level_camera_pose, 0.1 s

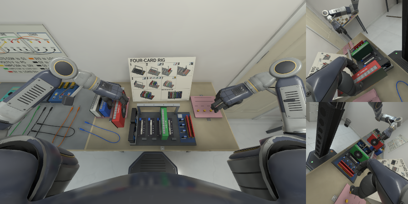R 332 440 244, 0 100 1, -98 0 -18, 38, tips 15 20 124, 24 73 126, 7 73 126, -10 40 66, -21 39 60. L -168 421 252, -1 100 0, -100 -1 0, 28, tips 15 -25 124, 23 -69 125, 5 -68 125, -10 -42 56, -22 -42 51. Base. Head 0 57. Camera 646, 0 84 54, 100 0 0
R583610311500600501402500482038t500500500i500500500m500500500r500500500l500500500 L458605313499600500400499500028t500500500i500500500m500500500r500500500l500500500 B500500500 E500500

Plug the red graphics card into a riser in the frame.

Rl499500500 L467600306499600500400499500014t504461483i499520494m500518492r499500500l500500501 E499500
